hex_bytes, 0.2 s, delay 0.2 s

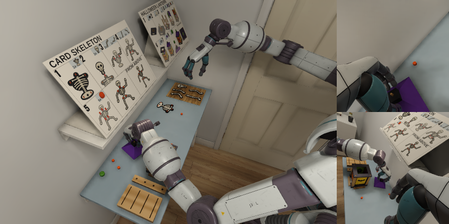R 167 536 871, 1 100 -1, -92 0 -39, 45, tips 21 25 153, 30 90 155, 6 91 154. L -171 886 673, -1 100 -1, 74 0 -68, 44, tips 22 -25 153, 34 -90 155, 9 -90 155. Base. Camera 958, 2 69 73, 100 -3 0

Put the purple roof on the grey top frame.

8008008008008008009FD800800800800800800800800800800800800800800800A617FE7F280D8008308068008197FF800800800
